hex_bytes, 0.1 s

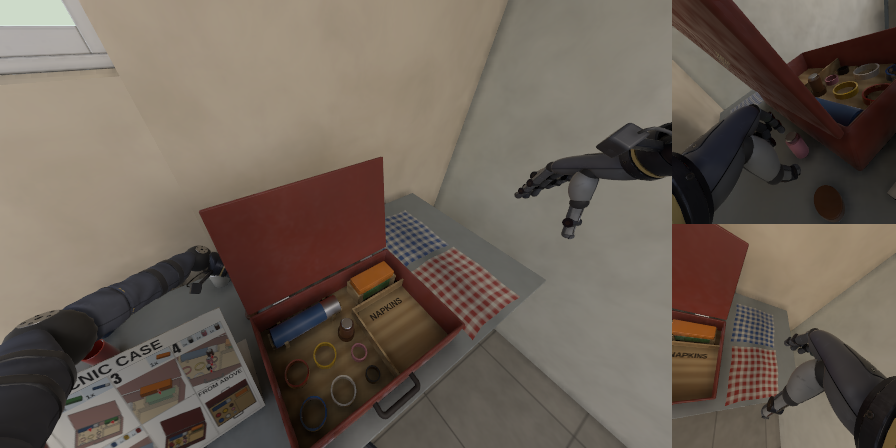R 394 264 334, 0 100 0, -5 0 100, 96, tips 15 -12 123, 21 106 124, 4 106 125, -13 107 122, -28 104 102. L -226 642 392, 36 93 -12, -93 34 -17, 38, tips 15 -10 124, 15 -83 126, 6 -43 74, -10 -40 66, -21 -39 59. Base. Head -3 42. Camera 733, 0 67 75, 100 0 0

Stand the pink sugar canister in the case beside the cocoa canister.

8008008008008008000008008008008008008008008008008008008008008008007F17A28518008008009A8800800800800800800800800800800800800800800800800800800800800
